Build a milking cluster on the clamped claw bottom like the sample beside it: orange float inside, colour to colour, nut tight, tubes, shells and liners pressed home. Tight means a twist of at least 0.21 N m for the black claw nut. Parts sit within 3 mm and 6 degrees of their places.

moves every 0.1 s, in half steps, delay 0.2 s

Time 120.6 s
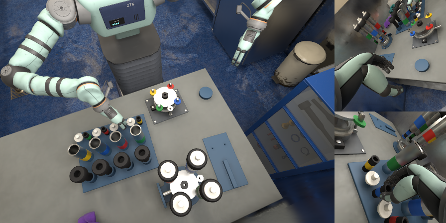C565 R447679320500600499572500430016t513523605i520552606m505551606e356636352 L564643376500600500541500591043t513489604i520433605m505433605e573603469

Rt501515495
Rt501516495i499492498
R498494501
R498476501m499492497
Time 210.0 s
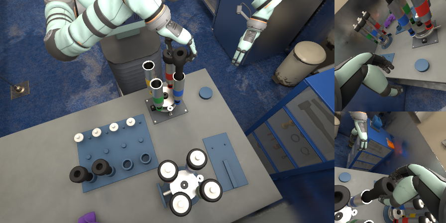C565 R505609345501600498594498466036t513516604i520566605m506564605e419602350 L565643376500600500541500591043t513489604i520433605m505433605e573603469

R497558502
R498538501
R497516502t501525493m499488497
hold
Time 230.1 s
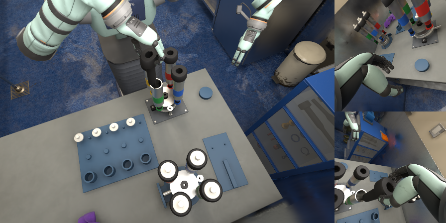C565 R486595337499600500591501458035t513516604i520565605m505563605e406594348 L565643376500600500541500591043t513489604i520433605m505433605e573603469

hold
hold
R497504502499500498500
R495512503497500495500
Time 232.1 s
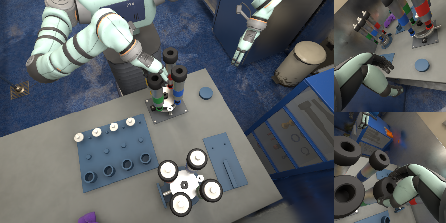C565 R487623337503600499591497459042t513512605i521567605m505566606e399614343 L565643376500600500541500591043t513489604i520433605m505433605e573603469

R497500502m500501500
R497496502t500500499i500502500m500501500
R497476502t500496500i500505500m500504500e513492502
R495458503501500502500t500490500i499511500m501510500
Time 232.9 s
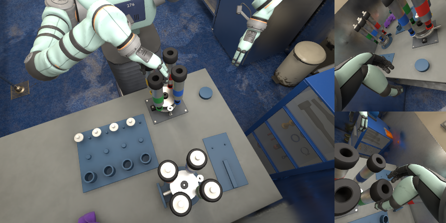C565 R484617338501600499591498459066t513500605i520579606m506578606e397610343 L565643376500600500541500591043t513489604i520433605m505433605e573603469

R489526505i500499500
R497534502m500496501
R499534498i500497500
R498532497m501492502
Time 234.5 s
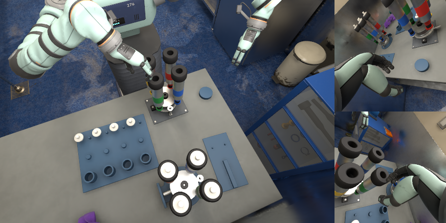C565 R471617335501600500591499459039t513515604i520564605m505569605e384614343 L564642376500600500541500591043t513489604i520433605m505433605e573603469

R451588474t500501500i500499500m500496500
R460594480t500503500i500498500m500495500
R467598485t499492502i500503501m500497501
R478600490t500495501e477578519
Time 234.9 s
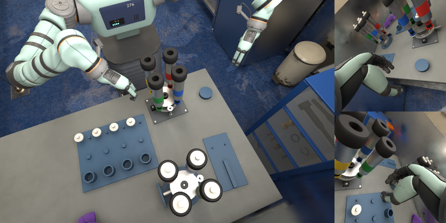C565 R459636328501600500591499459024t513524603i520558605m505563605e372629345 L564643376500600500541500591043t513489604i520433605m505433605e573603469

R484604493e485580521
R492604498e489574523
R497598502e494568525
R498578501e499554522
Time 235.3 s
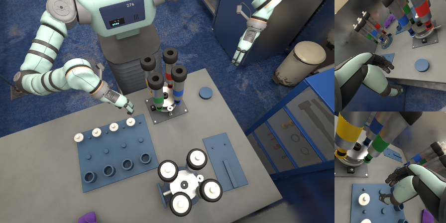C565 R455659325501600500591500459029t513519605i520560605m505561605e367645350 L564643376500600500541500591043t513489604i520433605m505433605e573604469

R498556501
R498528501
R499506503
hold
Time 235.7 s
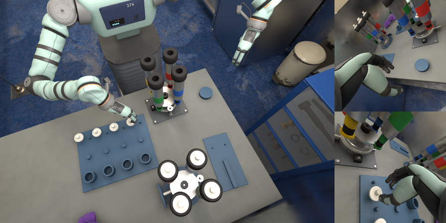C565 R455675325500600500591500459030t513518605i520560605m505561605e366654353 L564643376500600500541500591043t513489604i520433605m505433605e573603469

hold
R498510501t500504500i500498500m500497500
R498522501500502500500t500506500i500495500m500495500
R497524502t500506500m500495500
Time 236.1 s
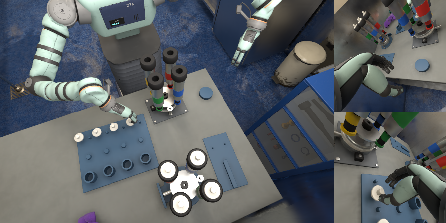C565 R455677325500600500591500459027t513520605i520559605m505559605e366654354 L564643376500600500541500591043t513489604i520433605m505433605e573603469

R497518502t500505500i500495500m500495500
R498510501t500504500i500495500m500495500
Rt500505500i500495500m500495500
Rt500505500i500495500m500495500
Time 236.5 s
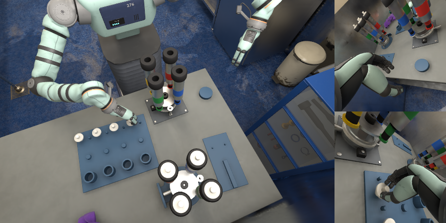C565 R455681325500600500591500458014t513526605i520553605m505553605e366657355 L564643376500600500541500591043t513489604i520433605m505433605e573603469

Rt500505500i500495500m500495500
Rt500500499i500495500m500497500
Rt500504499i500499499m500498499
Rt500509497i500498498m500497498
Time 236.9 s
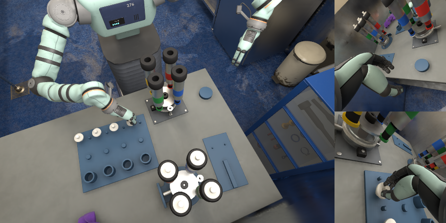C565 R455681325500600500591500458009t513528605i520549606m505549606e366657355 L564643376500600500541500591043t513489604i520433605m505433605e573603469

Rt501515495i499496498m500495497
Ri499495498
R498492501t501512496i499494498
R498476501m499494497
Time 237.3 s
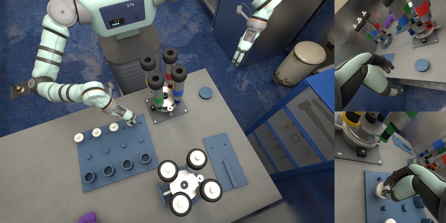C565 R455681325500600500591500458006t513530604i520549605m505549605e366657355 L564643376500600500541500591043t513489604i520433605m505433605e573603469

R498454501
R498428501
R498408501
R499396503e516438473
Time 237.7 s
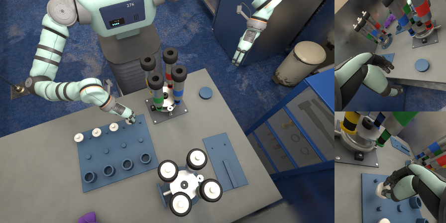C565 R455669325500600500591500458006t513530604i520549605m505549605e366651352 L564643376500600500541500591043t513489604i520433605m505433605e573603469

R505390504e521434473
R510390505e526430474
R517392508e533430477
R526394512e541428479
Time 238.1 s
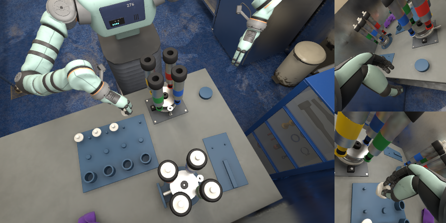C565 R457646326500600500591500458006t513530604i520549605m504549605e369636347 L564643376500600500541500591043t513489604i520433605m505433605e573604469

R533398515e551428483
R542402519e558430487
R551406522e566432492
R560412524
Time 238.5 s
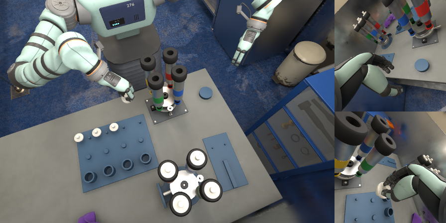C565 R466624329500600500591500458006t513530604i520549605m504549605e379620343 L564643376500600500541500591043t513489604i520433605m505433605e573603469

R566420527
R576430531
R582440534
R588454535
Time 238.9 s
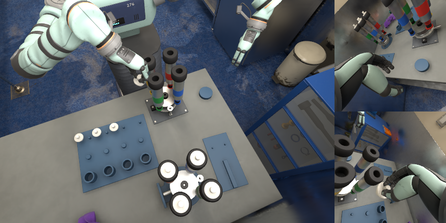C565 R482608335500600500591501458006t513530604i520549605m504549605e396605344 L565643376500600500541500591043t513489604i520433605m505433605e573603469

R590470536
R584492533499498498500
R569512528e564510519
R541526517e540524508
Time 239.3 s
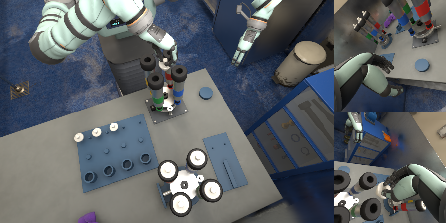C565 R499603342499600500591501459006t513530604i520549605m504549605e415597350 L565643376500600500541500591043t513489604i520433605m505433605e573603469

R517532508
R505520504
hold
hold
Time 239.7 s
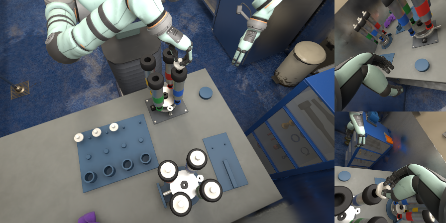C565 R506609344500600500591500459006t513530604i520549605m504549605e420601351 L564643376500600500541500591043t513489604i520433605m505433605e573603469

hold
R495500503498500497500
R493504504
R492516503498500497500
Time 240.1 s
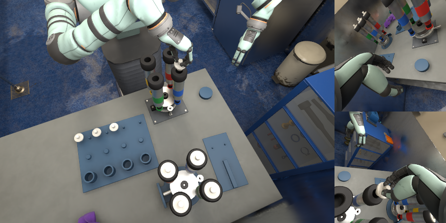C565 R506609345501600499591498459006t513530604i520549605m504549605e419601350 L565643376500600500541500591043t513489604i520433605m505433605e573603469

R495528503499500498500
R497528502
R498524501
R497512502
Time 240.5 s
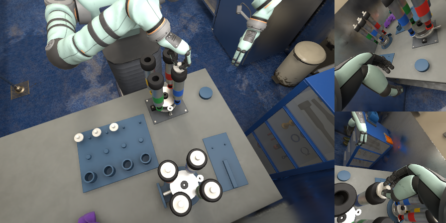C565 R505614345502600499591498459006t513530604i520549605m504549605e418605349 L564643376500600500541500591043t513489604i520433605m505433605e573603469

hold
hold
hold
hold
hold
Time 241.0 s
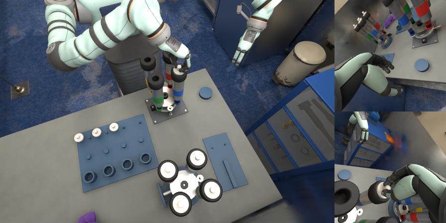C565 R505616345502600499591498459006t513530604i520549605m504549605e417607348 L565643376500600500541500591043t513489604i520433605m505433605e573603469

hold
R496498500
Ri498494498m501494498
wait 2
Rt500506499i499497499m500497499
R496496500t499500500i501500500m499500500
Rt500499500i500501500m499501500
R497494502t500499500i500502500m499502500
R497476502t500498500i500502500
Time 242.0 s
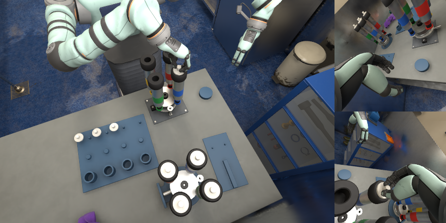C565 R505616345502600499591498459009t513529605i520550605m505551606e417607348 L565643376500600500541500591043t513489604i520433605m505433605e573603469

R491458501t500497500i500503500m500503500
R476456496t500491500i500508500m500508500
R458464489t500491500i500508500m501508500
R432478478500498500500
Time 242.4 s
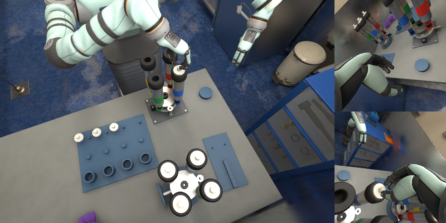C565 R503610344502600499591498459016t513525605i520554605m505554606e416602349 L565643376500600500541500591043t513489604i520433605m505433605e573603469

R411494470i500503500
R405510467501498502500m500501500
R405522467501498502500e421538483
R406532469501498502500e422546487
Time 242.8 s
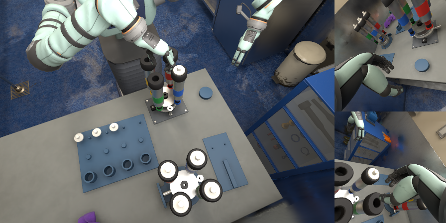C565 R484609337502600499592498460029t513519605i520560605m505560606e401604345 L564643376500600500541500591043t513489604i520433605m505433605e573603469

R408540470501498502500
R414546471501496502500
R417552472
R419560472501498502500
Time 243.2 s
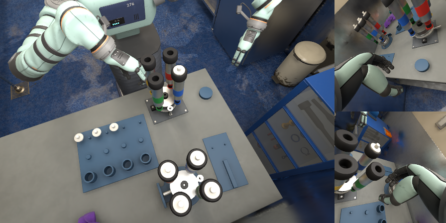C565 R465619330502600499593498462029t513518605i520560605m505560606e383614343 L564643376500600500541500591043t513489604i520433605m505433605e573603469

R425566474501498502500
R431572477501498502500e442562517
R438576480501496502500e450566522
R446582482e456564525
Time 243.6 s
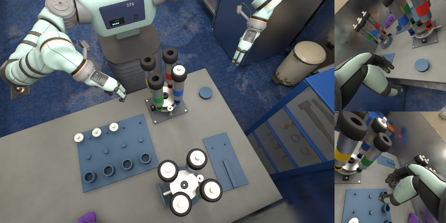C565 R449635324501600500593499464029t513518605i520560605m505560606e367626346 L564643376500600500541500591043t513489604i520433605m505433605e573603469

R453586485499498503500
R460592489499498503500
R469594491
R480594494501498502500
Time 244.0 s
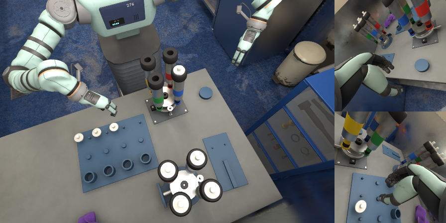C565 R440652320501600499594499465029t513518605i520560605m505560606e357640352 L564643376500600500541500591043t513489604i520433605m505433605e573603469

R486590497e495564526
R492574498500498500500
R496550500
R499524503
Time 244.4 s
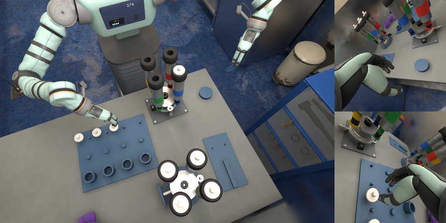C565 R437673319500600500594500467029t513518605i520560605m505560606e354653358 L564643376500600500541500591043t513489604i520433605m505433605e573603469

hold
hold
hold
hold
hold
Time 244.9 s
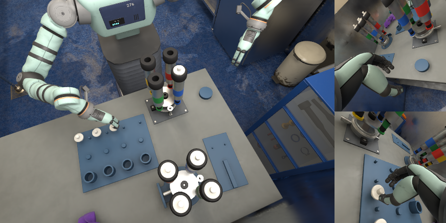C565 R437675319500600500594500467029t513518605i520560605m505560606e354655359 L564643376500600500541500591043t513489604i520433605m505433605e573603469

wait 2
R499508503t500506500i500495500m500494500
R499522503
R501524502i500495500m500494500
R499518503t500505500i500495500m500494500
R498510501t500505500i500495500m500494500
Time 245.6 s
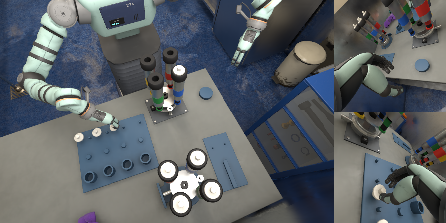C565 R437679319500600500594500467020t513523605i520556605m505555606e355657360 L564643376500600500541500591043t513489604i520433605m505433605e573603469

Rt500505500i500495500m500494500
Rt500505500i500495500m500494499
Rt499500500i500495500m500499499
Ri500495500
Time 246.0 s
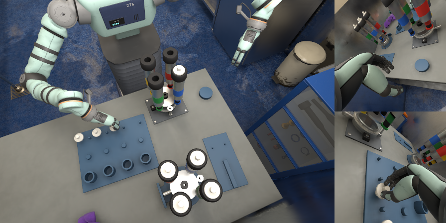C565 R437681319500600500594500467009t513528605i520550605m505549606e355658361 L564643376500600500541500591043t513489604i520433605m505433605e573603469

Rt500500499i500495500
Rt501508498i499499499m500496499
Rt501513496i499498498m500494498
hold
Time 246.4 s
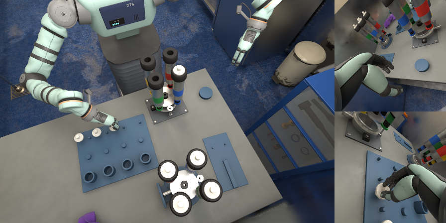C565 R437681319500600500594500467009t513526605i521546606m505549605e355658361 L564643376500600500541500591043t513489604i520433605m505433605e573603469

R499494503t501511497i499496498
R499478503
R498456501m499494498
R499432503m499494497
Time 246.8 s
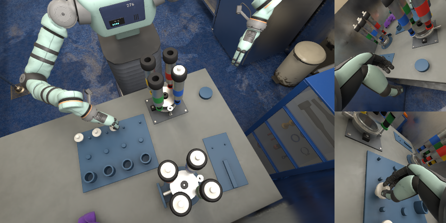C565 R437680319500600500594500467006t513529604i521547605m506549606e355657360 L564643376500600500541500591043t513489604i520433605m505433605e573603469

R504412507e509454473
R512400511500498500500m500493497
R519396516t501511497i498495499
R527398521500498500500
